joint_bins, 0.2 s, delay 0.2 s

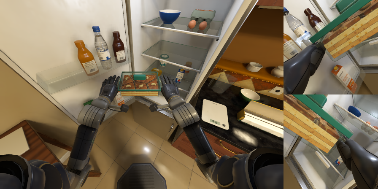R joints 45 23 -69 133 -10 -81 33, 477 -130 403, 51 4 -86, 86 -2 51, 27, tips 46 107 75, 26 144 96, 5 153 102, -18 145 97, -39 121 87. L joints 40 18 -60 133 -7 -77 25, 481 132 404, 51 -7 -85, -86 1 -52, 26, tips 46 -107 75, 27 -143 98, 5 -153 102, -18 -145 98, -40 -123 85. Torso joints 680. Base. Head -1 48. Camera 116 0 811, 66 -2 -75, -2 -100 0

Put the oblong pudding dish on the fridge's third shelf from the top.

129 126 127 129 127 129 127 105 128 128 128 129 128 128 128 128 128 128 128 128 128 128 128 128 128 128 128 128 128 128 111 128 128 128 128 128 128 128 128 128 128 128 128 128 128 128 128 155 118 110 128 128
